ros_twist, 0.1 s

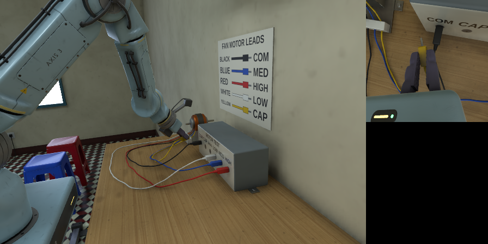R 552 257 82, 63 25 -74, 36 -93 -1, 11. Camera 372 -508 342, 22 94 -26, 97 -24 -7

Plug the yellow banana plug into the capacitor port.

twist: {linear: {x: 0.016, y: -0.105, z: -0.007}, angular: {x: -0.04, y: 0.08, z: -0.73}}
gripper: {position: 0.000}
